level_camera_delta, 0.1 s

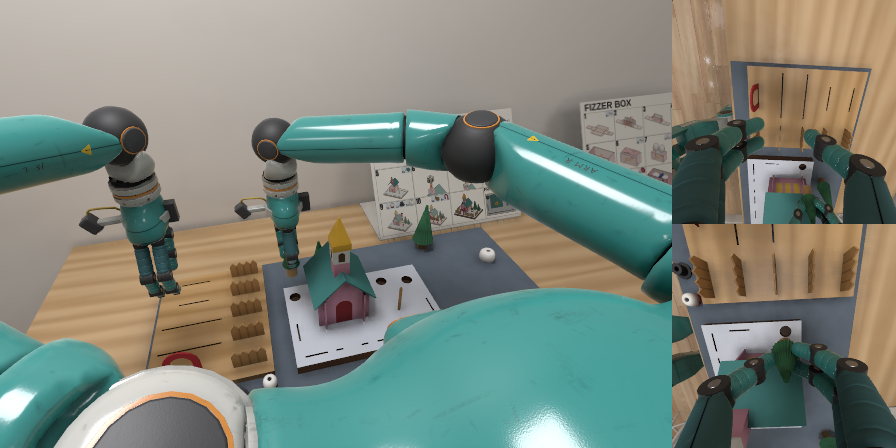R -100 463 552, 1 100 0, -24 0 97, 16, tips 0 -17 145, 12 16 146, -12 16 146. L -279 406 443, 0 100 0, -23 0 97, 43, tips 0 30 146, 12 -29 147, -12 -29 147. Base. Camera 1429, -1 58 82, 100 3 0

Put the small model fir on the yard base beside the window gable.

R500540500500500500486t500508497i500493497m500494498 L500500500500500500499t500500500i500500500m500500500
